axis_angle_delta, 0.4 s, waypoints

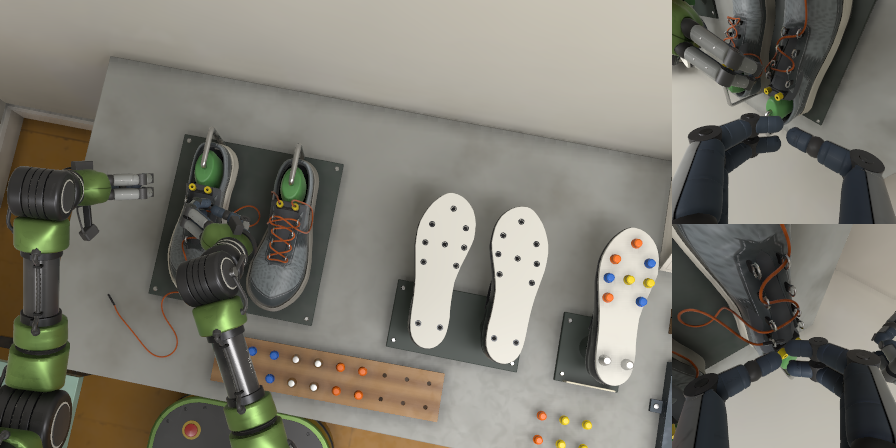R 647 76 132, 54 54 -64, -13 81 57, 3, tips 0 -11 129, 12 10 131, -12 10 130. L 658 179 187, 31 -59 -74, 1 78 -62, 3, tips 0 11 129, 12 -9 131, -12 -10 131. Base. Camera 489 -206 1452, 13 4 -99, 19 -98 -1

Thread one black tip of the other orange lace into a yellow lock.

right position: 0.3 0.6 -0.1; rotation: -0.74 -0.13 0.66 39.8; gripper: 0.4; thumb: 0.0 0.0 0.0; index: 0.0 0.0 0.0; middle: 0.0 -0.1 0.0
left position: 0.0 0.0 0.0; rotation: 0.37 -0.93 -0.10 0.1; gripper: 0.3; thumb: 0.0 0.0 0.0; index: 0.0 0.0 0.0; middle: 0.0 0.0 0.0
base: 0.0 0.0 0.0
